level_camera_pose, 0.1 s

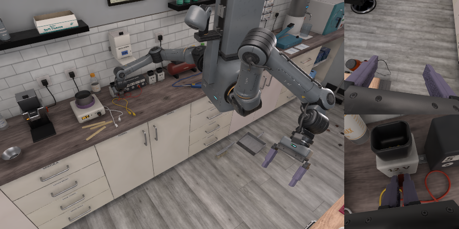R -443 1002 1428, -36 77 53, 83 0 55, 13. L 356 660 448, -50 74 -46, -55 14 82, 94. Base. Camera 1047, -1 65 76, 100 2 0
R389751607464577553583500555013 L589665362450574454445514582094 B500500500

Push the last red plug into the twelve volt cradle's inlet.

R388750609464576554583500555000
